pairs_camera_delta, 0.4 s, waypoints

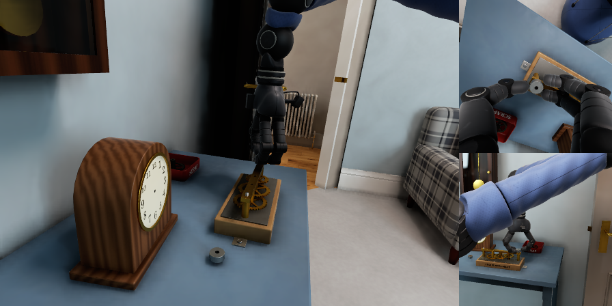R 77 15 653, -7 95 32, 18 33 -93, 23, tips 0 -23 158, 15 22 160, -15 22 160. Base. Camera 299, 7 -95 -32

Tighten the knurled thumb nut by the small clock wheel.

position x=-1 y=+0 z=+0 rotation rx=+3.1 ry=-42.1 rz=-14.1 grip=-1 thumb thumb_x=+0 thumb_y=+0 thumb_z=+0 index index_x=+0 index_y=+0 index_z=+0 middle middle_x=+0 middle_y=+0 middle_z=+0 | base forward=+0 left=+0 turn_left=+0.0
